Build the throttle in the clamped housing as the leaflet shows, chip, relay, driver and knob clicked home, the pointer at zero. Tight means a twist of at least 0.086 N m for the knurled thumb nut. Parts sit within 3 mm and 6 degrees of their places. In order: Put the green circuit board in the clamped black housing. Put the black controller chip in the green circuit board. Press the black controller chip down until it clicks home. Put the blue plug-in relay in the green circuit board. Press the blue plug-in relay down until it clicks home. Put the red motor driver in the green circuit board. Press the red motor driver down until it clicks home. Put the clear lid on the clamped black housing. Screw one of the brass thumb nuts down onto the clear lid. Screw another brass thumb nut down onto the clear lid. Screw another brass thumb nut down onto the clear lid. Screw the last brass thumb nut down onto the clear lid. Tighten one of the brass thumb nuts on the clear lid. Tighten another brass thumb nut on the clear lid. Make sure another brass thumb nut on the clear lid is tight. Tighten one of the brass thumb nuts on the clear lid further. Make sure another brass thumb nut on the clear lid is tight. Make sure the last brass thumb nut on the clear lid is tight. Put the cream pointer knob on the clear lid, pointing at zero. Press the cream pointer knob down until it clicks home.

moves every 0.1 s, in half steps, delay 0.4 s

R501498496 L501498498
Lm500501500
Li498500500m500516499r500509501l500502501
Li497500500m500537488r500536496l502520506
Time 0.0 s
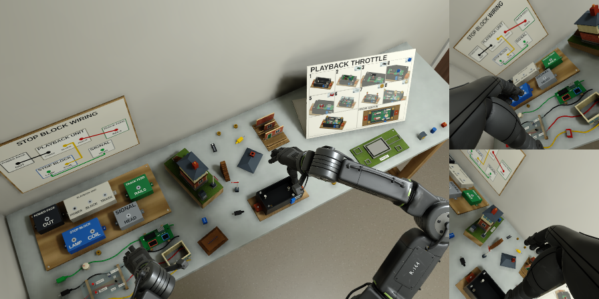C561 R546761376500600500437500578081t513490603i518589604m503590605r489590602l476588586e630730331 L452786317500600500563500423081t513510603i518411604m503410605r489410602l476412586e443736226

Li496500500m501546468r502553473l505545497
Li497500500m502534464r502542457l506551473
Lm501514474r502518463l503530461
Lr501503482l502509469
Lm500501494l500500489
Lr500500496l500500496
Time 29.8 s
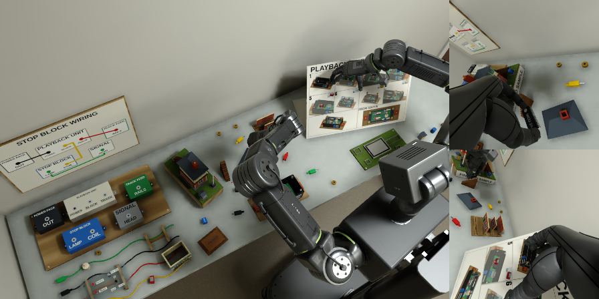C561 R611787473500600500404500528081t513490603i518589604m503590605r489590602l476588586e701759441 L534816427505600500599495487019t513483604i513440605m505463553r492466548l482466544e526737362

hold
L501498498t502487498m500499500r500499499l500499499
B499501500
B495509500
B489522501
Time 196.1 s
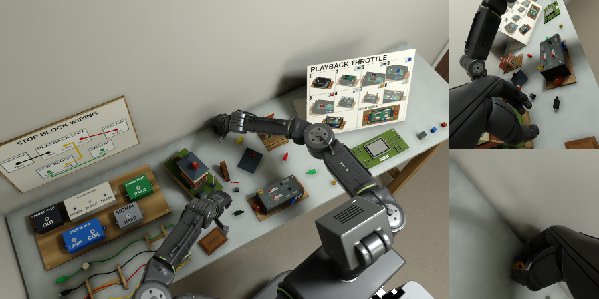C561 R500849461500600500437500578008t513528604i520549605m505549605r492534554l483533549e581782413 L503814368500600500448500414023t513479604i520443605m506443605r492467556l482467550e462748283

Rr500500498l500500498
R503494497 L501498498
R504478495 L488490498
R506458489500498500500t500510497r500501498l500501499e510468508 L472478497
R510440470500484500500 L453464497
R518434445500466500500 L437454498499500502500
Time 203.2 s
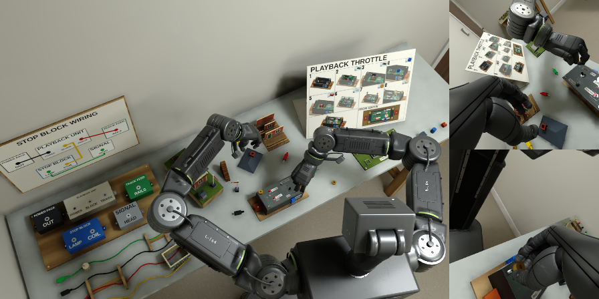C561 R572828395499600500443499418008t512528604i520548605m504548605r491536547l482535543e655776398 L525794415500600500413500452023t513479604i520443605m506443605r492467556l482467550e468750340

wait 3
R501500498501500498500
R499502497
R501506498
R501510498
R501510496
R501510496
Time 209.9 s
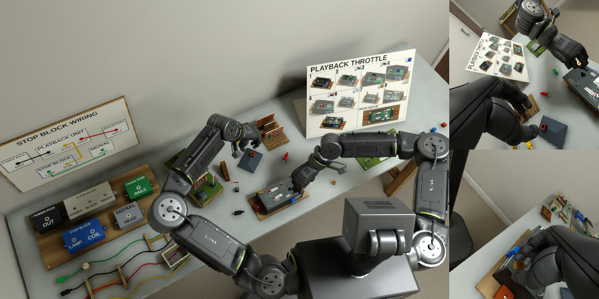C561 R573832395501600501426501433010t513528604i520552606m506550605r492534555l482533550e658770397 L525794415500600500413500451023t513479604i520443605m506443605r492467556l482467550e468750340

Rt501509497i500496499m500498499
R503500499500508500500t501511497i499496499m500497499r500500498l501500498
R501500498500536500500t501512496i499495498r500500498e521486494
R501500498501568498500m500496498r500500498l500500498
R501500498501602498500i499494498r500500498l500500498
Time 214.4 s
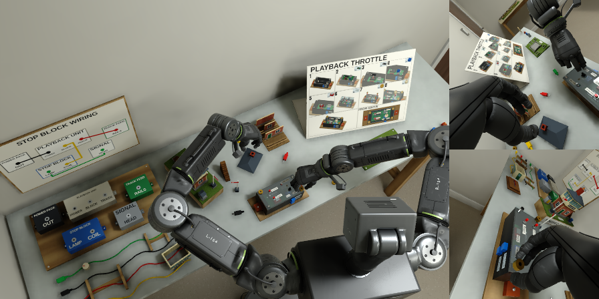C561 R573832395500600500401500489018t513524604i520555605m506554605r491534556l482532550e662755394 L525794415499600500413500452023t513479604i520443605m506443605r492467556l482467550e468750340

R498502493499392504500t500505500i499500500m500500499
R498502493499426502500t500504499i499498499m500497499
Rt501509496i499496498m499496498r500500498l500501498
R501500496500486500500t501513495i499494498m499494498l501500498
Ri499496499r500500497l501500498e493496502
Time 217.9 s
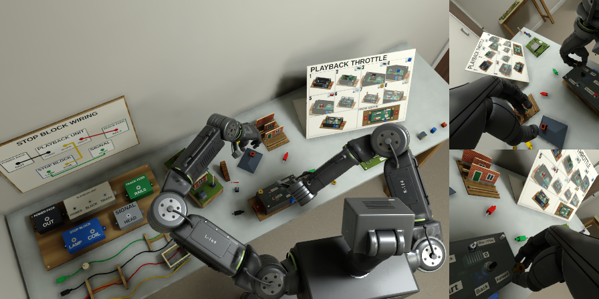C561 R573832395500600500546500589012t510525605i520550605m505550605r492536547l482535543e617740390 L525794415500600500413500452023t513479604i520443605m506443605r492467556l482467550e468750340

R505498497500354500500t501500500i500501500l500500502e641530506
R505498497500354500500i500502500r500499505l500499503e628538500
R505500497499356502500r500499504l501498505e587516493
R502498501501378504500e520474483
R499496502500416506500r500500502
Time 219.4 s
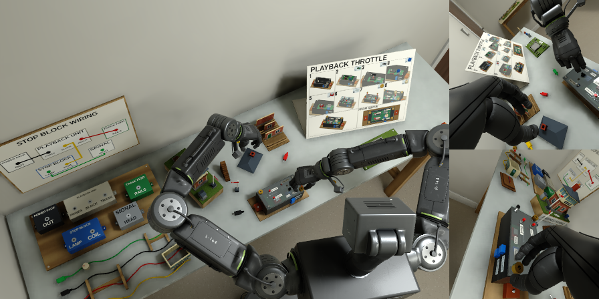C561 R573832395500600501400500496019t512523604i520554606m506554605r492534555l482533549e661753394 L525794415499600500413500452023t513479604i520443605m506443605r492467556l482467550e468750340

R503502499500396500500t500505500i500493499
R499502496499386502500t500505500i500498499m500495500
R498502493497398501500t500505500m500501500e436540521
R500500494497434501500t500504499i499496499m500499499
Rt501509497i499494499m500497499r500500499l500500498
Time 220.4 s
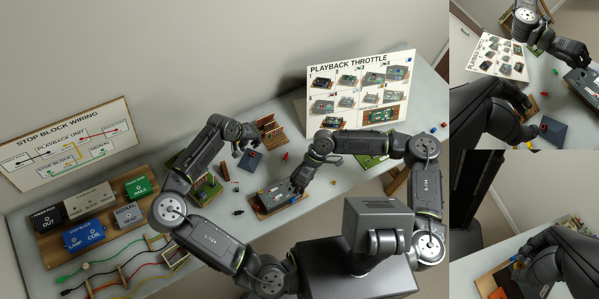C561 R573832395500600499440499420010t512528605i520550606m505551605r492534555l482533550e654774398 L525794415500600500413500452023t513479604i520443605m506443605r492467556l482467550e468750340

R501500498503524499500
R501500498503556499500i499496499r500500498l500500498
R501500498503592499500e554468484
R500500500502618501500t503513496r500500498l500501498
R500500500501626503500e538416479
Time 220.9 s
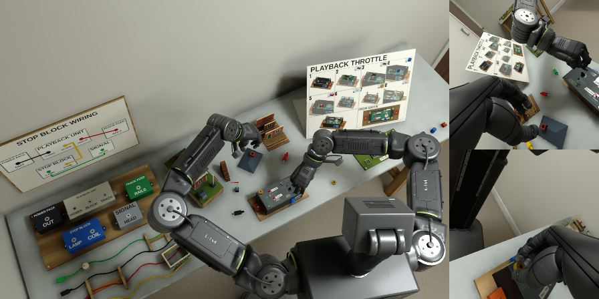C561 R573832395499600499443499418008t512528605i521548605m505549605r492534551l483533547e654774398 L525794415500600500413500452023t513479604i520443605m506443605r492467556l482467550e468750340

R500500500499618502500e518418483
R501502496499610504500t503513496i498495498r499501499l500501499e516472489
R501502498499616502500e518534497
R500500500501630503500
R499500504503642503500e464560520
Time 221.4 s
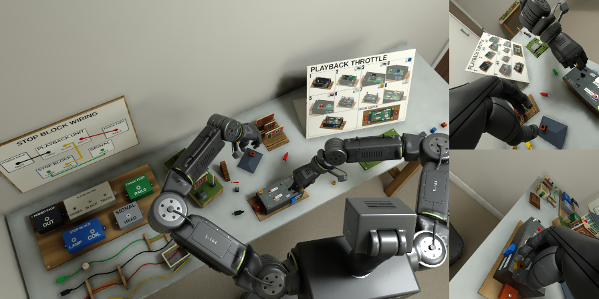C561 R573832395502600501409502459007t512529604i521549606m505549605r492534549l482534544e663766395 L525794414500600500413500452023t513479604i520443605m506443605r492467556l482467550e468750340

R499498504505646504500t505512496m499494498r500501499e417516528
R499498504505648504500e375456528
R499498504504646501500e332392512
R501498503504646499500e305356485
R503498503505646497500e305360459
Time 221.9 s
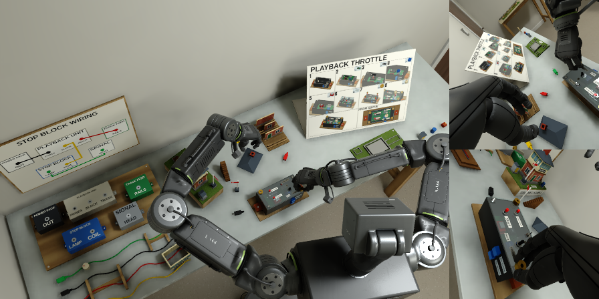C561 R573832395503600498410503543007t511530604i520548605m505550605r491535548l482535543e664768395 L525794415500600500413500452023t513479604i520443605m506443605r492467556l482467550e468750340

R505498504506634496500e332394447
R505498504506616496500t503510497i499497500m500497499r500501500e373434450
R506496502503580497500t501504499i500499500m500499500
R504496501503540499500t500499500i500500499m500501500r500499500
R503496499501488498500i500501500m500501500r500499500
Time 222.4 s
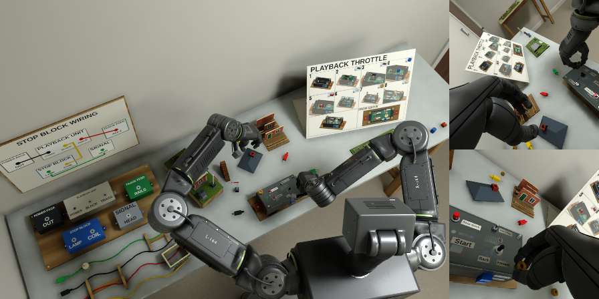C561 R572832395499600497504503600007t512529604i520548605m504549605r491535547l482535543e632749396 L525794415500600500413500452023t513479604i520443605m506443605r492467556l482467550e468750340

R501496496501444498500t501499500i500502500m500502500e513474492
R501496496501404498500t501499500i500503500m500503500
R501498496500378500500t501498500i500504500m500503500e583486510
R504498495500364500500t500498499e626518527
R505500497500358500500t500499499
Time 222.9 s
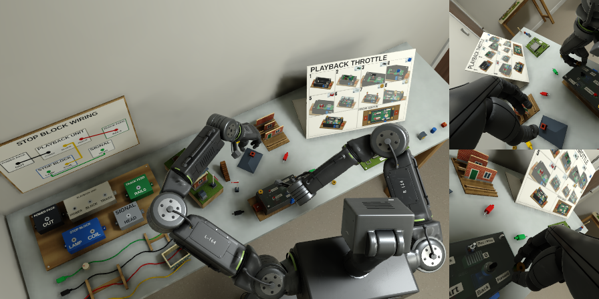C561 R573832395500600500551501586011t511526605i520548605m504550605r492535547l482535543e617741390 L524794415500600500413500452023t513479604i520443605m506443605r492467556l482467550e468750340

R505498497499354502500i500502500m500501500r500500503l500499501e644524511
R505498497500354500500m501501500r500499503l500498504e638530503
R505498497502356501500t501501500m501501500r500499506l500499504e623532498
R505500497501360503500e564502490
R502498501500390506500m500501500e506466483
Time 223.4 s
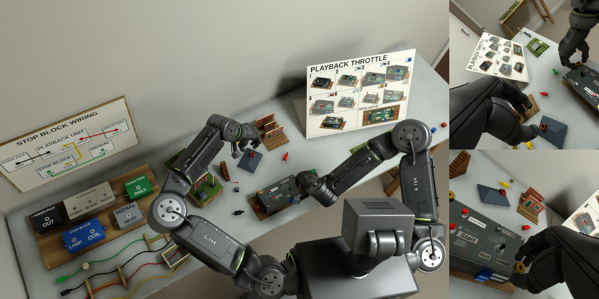C561 R572832395501600499481501598017t512524604i520553605m504553605r492535547l482535543e634739392 L524794414500600500413500452023t513479604i520443605m506443605r492467556l482467550e468750340

R499496502500428506500r500500502l500500501e466448481
R497496501501458504500l500500501
R484500499503472505500l500500501e473490500
R482500498503476503500r500500501l501499502e530556523
R504500501500478500500e620672537
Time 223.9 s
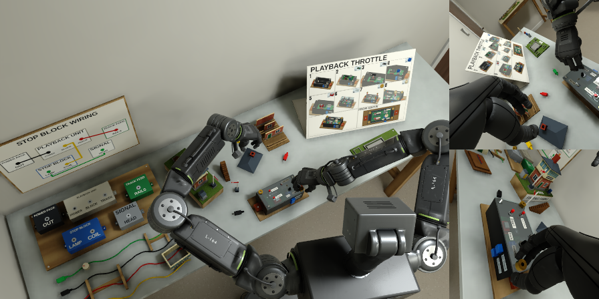C561 R573832394502600500403502526018t513524604i520554605m505555605r492534553l482533547e653740391 L525794415500600500413500452023t513479604i520443605m506443605r492467556l482467550e468750340

R516498503499476497500t500504500e617666528
R522500503497476497500t500507499e580624512
R512498502498476499500e535568503
R503498497500476500500t500501500
R501498496500476500500
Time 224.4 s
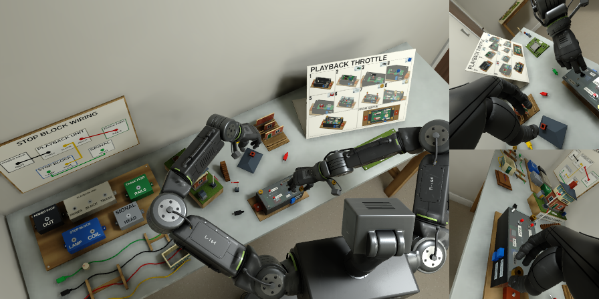C561 R570832395499600501400499501023t513518605i520554605m505553604r492534555l482532550e654745393 L524794414500600500413500452023t513479604i520443605m506443605r492467556l482467550e468750340

R501500498500474500500t500499500
R503500499500452500500t500504500i500495500m500496500
R502500501500414500500
R501500498500390500500t500504500i500495500m500496500
R497502495499386502500t500504500i499500499m500500501
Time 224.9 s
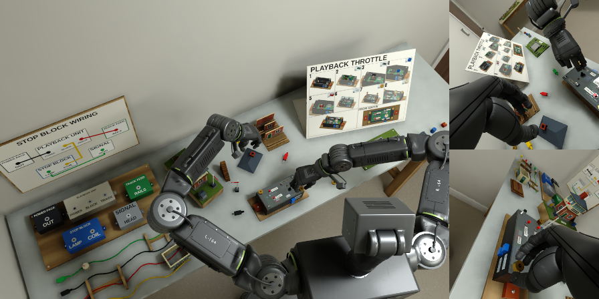C561 R573832395500600500401500486017t513525604i520554605m505555605r492534555l482532550e665762394 L524794414500600500413500452023t513479604i520443605m506443605r492467556l482467550e468750340

R498500493499412504500t500504500i499500499m500501500
R500500494499448502500t500502499i499496499m500499499
Rt500507497i499494499m500496498r500500498l500501499
Rt501512496i499492499m500494498l501500498
Rt501511497i499495499m500496499r500500497l501500498
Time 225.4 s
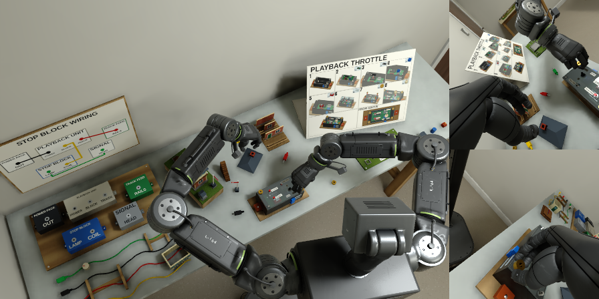C561 R573832395501600501426501433011t513528605i521552606m505551605r492534555l482532550e658773397 L524794415500600500413500451023t513479604i520443605m506443605r492467556l482467550e468750340

R501500498500500500500t501510497m500498499l501500498
Rt501511496m500498499r500500498l500500498
Rt500510497r500500498l500500498
R501500498500508500500t501512496i500495498r500500498l500500498
R501500498500536500500t501513496m500497499r500500498e525486495
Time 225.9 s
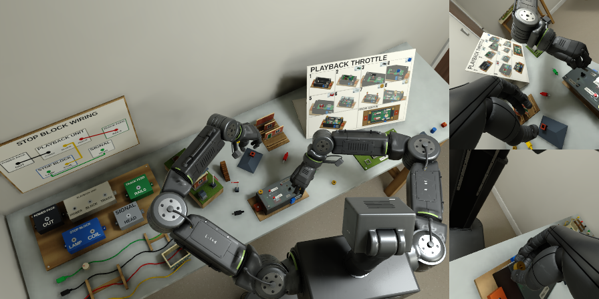C561 R573832395500600500443500418009t513527605i520549606m505549605r492534553l483533548e654775398 L525794415500600500413500452023t513479604i520443605m506443605r492467556l482467550e468750340

R501500498502570501500r500500498l500501498
R501500498502604501500t501511497r500500498
R500500500502622501500t500509497i499496499m500498499r500501498e553440479
R500500500499622502500t501509497m500497499l500501499
R500500500499614504500t503510497i498495499m500496498e520438485
R501500498499610504500t503511497i498495498m499495498r499501499
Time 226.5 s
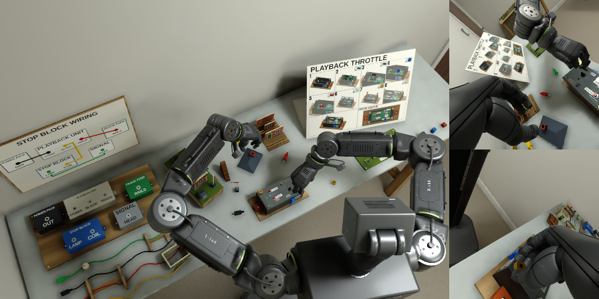C561 R573832395501600501424501435008t513528604i521549605m505550605r492533549l482533544e657773398 L525794415500600500413500452023t513479604i520443605m506443605r492467556l482467550e468750340

R499500497499616502500
R499500502501626503500t503511497l500501500
R499498504503636503500t504510497r500501499
R499498504503642503500e411510528
R499498504503646503500e367450526
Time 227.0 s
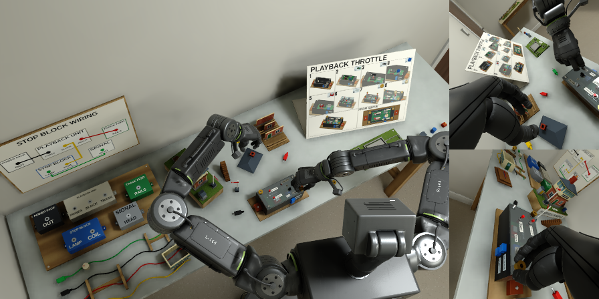C561 R573832395502600500400502506008t512529604i520548605m505550605r492535548l482534543e665762394 L525794414500600500413500452023t513479604i520443605m506443605r492467556l482467550e468750340

R499498502504646501500e325388508
R501498503505646497500e304360480
R505498504506644496500e310372457
R505496504506632496500e341402446
R506496502505612497500t502508498i499498500m500498499e385442454
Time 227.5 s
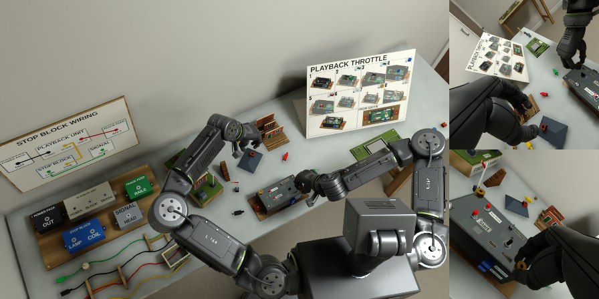C561 R572832395500600497457503590007t513529604i520548605m504549604r491536547l482535543e654765398 L525794415499600500413500452023t513479604i520443605m506443605r492467556l482467550e468750340

R504496501503572497500t502503500i500499500m500499500
R504496499501530498500t503500500i500501500m500501500
R503496497501478498500t504500500i500502500m500502500
R501496496500436500500t504499500i500502500m500503500e518472489
R501496496500398500500t503499500i500503500m500503500
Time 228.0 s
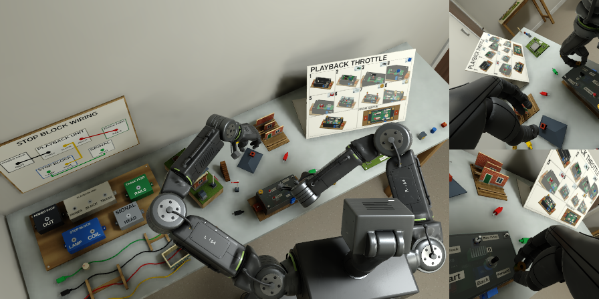C561 R572832395499600499546501589008t508527604i520548605m504549604r491536547l482535543e620742392 L524794414500600500413500452023t513479604i520443605m506443605r492467556l482467550e468750340

R501496496500376500500t502499499e592494515
R504498495500362500500e630522528
R505500497502358501500r500499501l500499501
R505500497502356501500i500502500m500501500r500498503l500500502e642526511
R505498497502354501500m501502501r500499505l500499503e636534502
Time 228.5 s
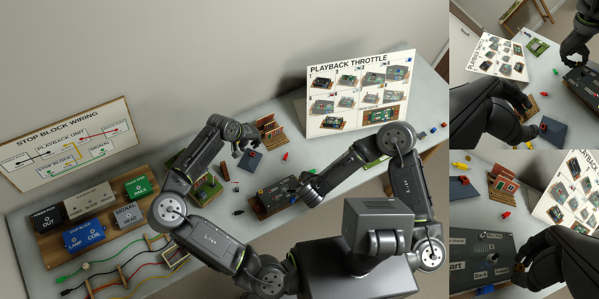C561 R572832395500600499516501599014t512524605i520551605m504552604r491536547l482535543e620737389 L524794414500600500413500452023t513479604i520443605m506443605r492467556l482467550e468750340

R505500497500354500500t500500501r500499503l501498505e613530497
R504498499499362502500i500501501r500500502e549490486
R501496503500398506500r500500502l500500501
R497496503500438506500l500500502
R497498501501466504500i500501500r500500502
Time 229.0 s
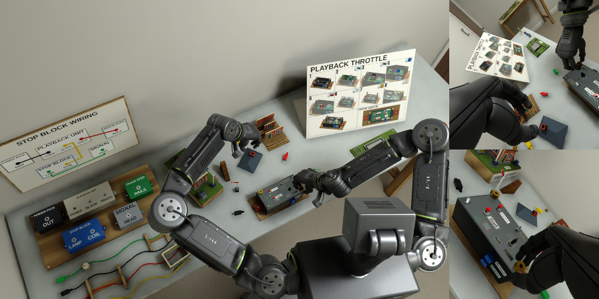C561 R573832395502600499423502564017t513524604i520553605m505554605r492534551l482534546e646741393 L525794415500600500413500452023t513479604i520443605m506443605r492467556l482467550e468750340

R490500497501478503500r500500502l500500501e459474491
R471502491504480506500l500500501e543582531
R492498498501482503500r500500501e619674541
R517496506498480499500r500500501e634688529
R527498507497480497500t501509498m501507502e585628509
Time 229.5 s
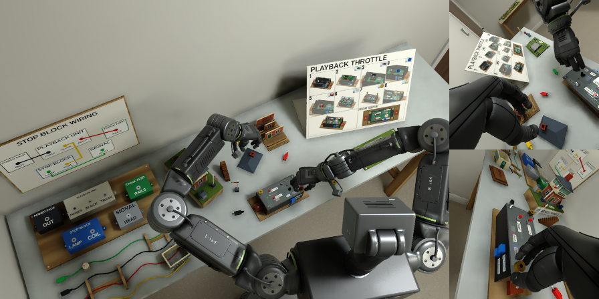C561 R573832395501600500401501511018t513524605i520554606m505555605r492534553l482533549e648735389 L525794415500600500413500452023t513479604i520443605m506443605r492467556l482467550e468750340

R516500503499478497500t500507498
R505500497501480498500t500502499m500501500
R501500496500480500500t500499500m500499500
R501498498500480500500
R503498499500480500500
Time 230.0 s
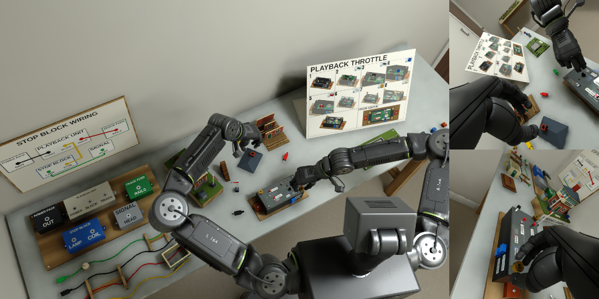C561 R572832395499600500400499497019t513523605i520555605m505554605r492534555l482533550e664759394 L525794415499600500413500452023t513479604i520443605m506443605r492467556l482467550e468750340

R501498498500476500500i500498500m500498500
R501500498500448500500t500503501i500495500m500495500
R501500498500410500500i500494500m500495500
R499502497500388500500t500504500i500496500m500494500
R499502496497388501500t500506500i500500499m500499500
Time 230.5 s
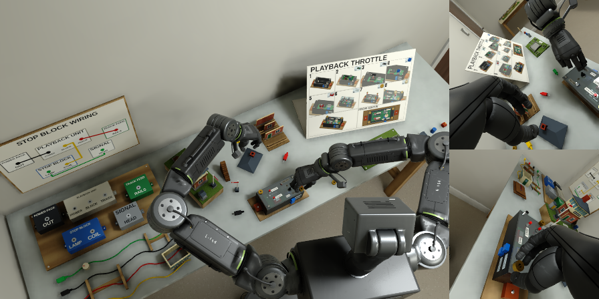C561 R573832395500600500402500482017t513525604i520555605m506554605r492534555l482533550e665764394 L525794415500600500413500452023t513479604i520443605m506443605r492467556l482467550e468750340

R500502494497420501500
R502500494499456502500t500505498i499495499m500498499
Rt500509496i499493499m500495498r500500498l501500498
Rt501513495i499492498m499493497
Rr500500497l501500498
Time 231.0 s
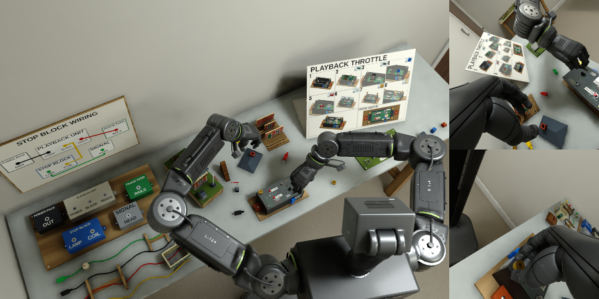C561 R572832395501600500433500426010t513528605i520552605m506549606r492534555l482533550e658774397 L524794415500600500413500452023t513479604i520443605m506443605r492467556l482467550e468750340

Rt502514495m500495498l500500498
R501500498500512500500r500500498
R501500498500542500500t502513496r500500498l500500498e527484494
R501500498503576499500
R503500499503608499500t502511497i499496499m499497499r500500498l501501498
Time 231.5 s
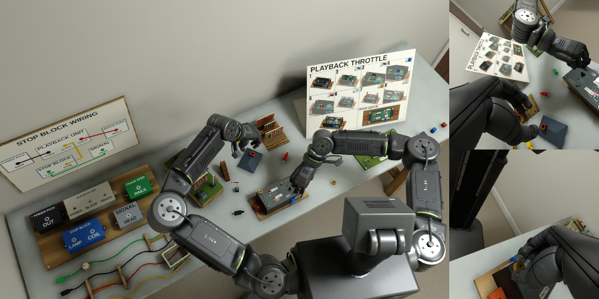C561 R572832395500600500443500418008t512528605i520548605m505547605r492534553l482533548e654776398 L525794415500600500413500452023t513479604i520443605m506443605r492467556l482467550e468750340

R502500501502624501500t502510497i499497499r500500498
R502500501501624503500t502512497i499496499r500501498l500500498e532424481
R501500498499616504500t502513496i498495498m500495498r500501498l500500498e517444487
R501502498499614504500i498494498
R501500498499620504500r500501499l500501499
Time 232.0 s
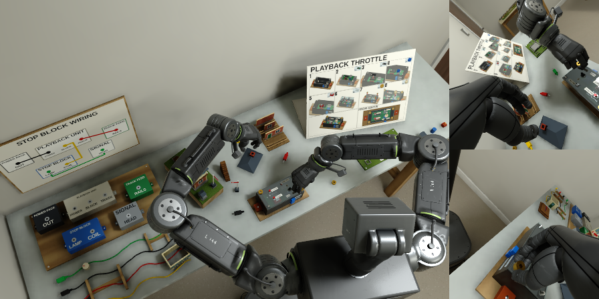C561 R572832395501600501417502444007t512528604i520548605m505548605r492534550l482533546e660772397 L525794414500600500413500452023t513479604i520443605m506443605r492467556l482467550e468750340

R500500500503630503500t503512496
R499500502503640503500t504512496e446546524
R499500502503644503500e396494529
R499500502503646503500e355434524
R499500502504646499500e315374500
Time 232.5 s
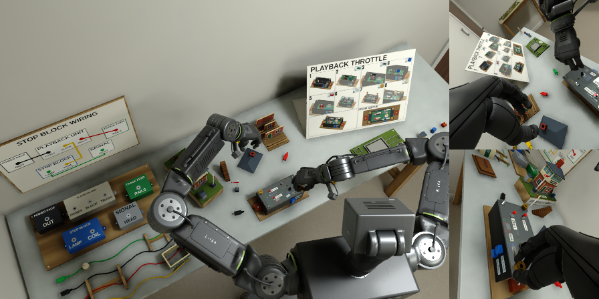C561 R573832395502600499404503527007t511529604i520549605m505549605r492535548l482534543e665764394 L524794415500600500413500452023t513479604i520443605m506443605r492467556l482467550e468750340

R501498503505646497500e301356471
R504498501506640496500e313370447
R504498501505628497500e350410444
R504498501505600497500t503507498i499498499m500498499e398452458
R502498501504560499500t501501500i500499500m500499500
